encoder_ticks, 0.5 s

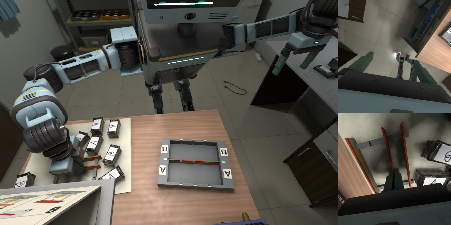R joints 128 76 -86 95 -89 96 -64, 495 -499 30, 0 0 -100, -99 14 0, 3. L joints 160 54 -88 103 -62 113 -125, 449 293 248, 0 0 -100, 0 -100 0, 110. Torso joints 264. Base. Camera 810 -266 595, -63 19 -76, 29 96 0
3500,2914,1073,3123,1036,3142,1324,3,3867,2667,1044,3222,1340,3335,625,110,264,0,0,2048

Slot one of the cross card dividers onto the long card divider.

3547,2907,1057,3118,1049,3170,1325,0,3865,2668,1043,3224,1339,3334,625,110,265,0,0,2048
